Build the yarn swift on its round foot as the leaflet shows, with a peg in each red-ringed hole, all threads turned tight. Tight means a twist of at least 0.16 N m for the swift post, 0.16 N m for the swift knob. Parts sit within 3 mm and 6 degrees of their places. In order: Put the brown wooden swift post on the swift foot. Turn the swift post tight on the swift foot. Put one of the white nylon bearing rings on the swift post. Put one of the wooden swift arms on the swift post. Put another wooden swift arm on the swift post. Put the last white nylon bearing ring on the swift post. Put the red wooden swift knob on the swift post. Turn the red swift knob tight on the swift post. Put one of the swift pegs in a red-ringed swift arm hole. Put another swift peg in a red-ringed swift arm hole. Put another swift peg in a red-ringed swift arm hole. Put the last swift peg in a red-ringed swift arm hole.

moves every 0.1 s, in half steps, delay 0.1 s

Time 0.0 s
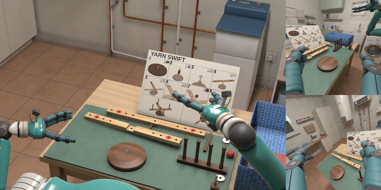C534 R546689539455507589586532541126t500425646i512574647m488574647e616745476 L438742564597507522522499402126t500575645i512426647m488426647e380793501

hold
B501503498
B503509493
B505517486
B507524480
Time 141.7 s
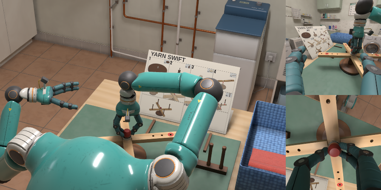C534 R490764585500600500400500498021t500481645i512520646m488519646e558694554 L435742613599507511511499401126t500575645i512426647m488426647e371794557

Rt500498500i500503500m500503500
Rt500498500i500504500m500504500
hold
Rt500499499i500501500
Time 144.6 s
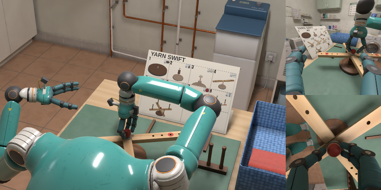C534 R489763584500600500533500594033t500474645i512524646m488525647e560715559 L435742613599507511511499401126t500575645i512426647m488426647e370793557

R502500502500390500500e504508500
R502500502500390500500
R502500500500390500500t500505500i500495500m500495500
R502500500502390502500
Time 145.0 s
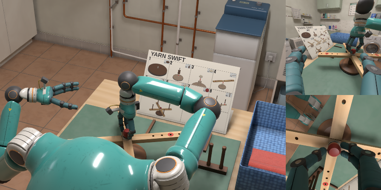C534 R490764584500600500453500588033t500474645i512524646m488525647e560718560 L435742613599507511511499401126t500575645i512426647m488426647e370794557

R500500500500416502500i500495500m500495500
R500500500500458500500t500504500i500501500m500499500
Rt500501500i500499500m500499500
Rt500513496i500489497m500490497
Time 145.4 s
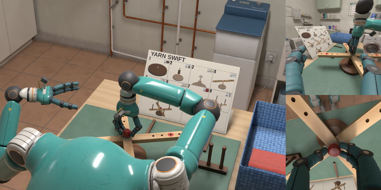C534 R490763584500600500411500547025t500479645i512522647m488521647e560720560 L435742613599507511511499401126t500575645i512426647m488426647e370794557

Rt500524489i500479492m500480492
Rm500480492
Rt500524488i500480492m500479492
R500500500500526500500t500525488i500479492
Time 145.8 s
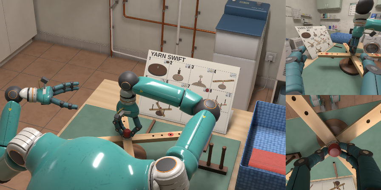C534 R490764584500600500411500546021t500481645i512520646m488519646e560720560 L435742613599507511511499401126t500575645i512426647m488426647e370794557

R500500500500568500500m500479492
R500500500500600498500m500478492e500482498
R498500500498608498500t500526487i500478491m500478491
R498500500498610500500t500528485i500476490m500476490
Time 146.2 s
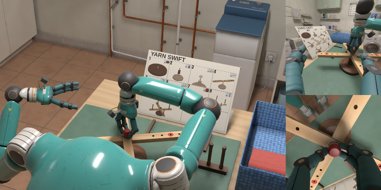C534 R490764584500600500448500585021t500481645i512520646m488519646e560718560 L435742613599507511511499401126t500575645i512426647m488426647e370794557

R498500500500610500500t500530484i500475490m500475489
R498500500500610500500
R498500502500610500500t500531483i500475489m500474489
R498500502498610500500i500474489
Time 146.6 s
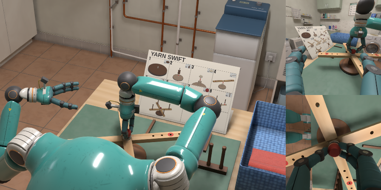C534 R490764584500600500527500596021t500481645i512519646m488519646e560716559 L435742613599507511511499401126t500575645i512426647m488426647e370794557

R498498502498610500500t500532482m500473488e500480496
R500500502498612500500
R500500504500612500500
R500500504500610500500
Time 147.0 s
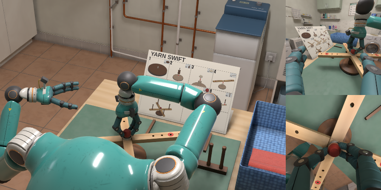C534 R489764584500600500589500545020t500481645i512519646m488519646e560712559 L435742613599507511511500401126t500575645i512426647m488426647e371793557

R500500504498610500500
R500500504498610500500
R502500502500612498500
R502500502500610498500e500476494
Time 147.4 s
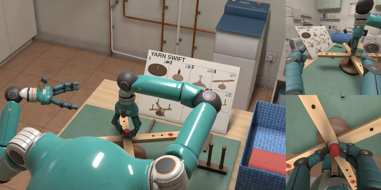C534 R489764584500600500593500464020t500481645i512519646m488519646e559710558 L435742613599507511511499401126t500575645i512426647m488426647e371793557

R502500502498610500500
R502498502498610500500
R502498502500610500500
R502500500500610500500
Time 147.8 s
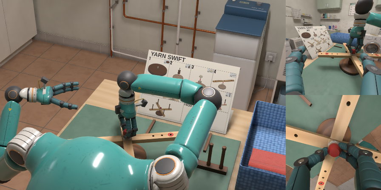C534 R489764585500600500537500407020t500481645i512519646m488519646e559705557 L435742613599507511511499401126t500575645i512426647m488426647e370794557

R502500500500610500500
R502500500500610500500
R502500498498610500500
R502500498498610500500e496472492
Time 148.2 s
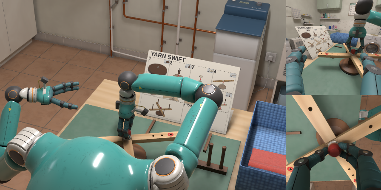C534 R490764585500600500457500410020t500482645i512520646m488519646e559702556 L435742613599507511511499401126t500575645i512426647m488426647e370794557

R502500498498610498500
R500500498500612498500
R500500498500612500500
R500500498500586500500t500517493i500486496m500486496
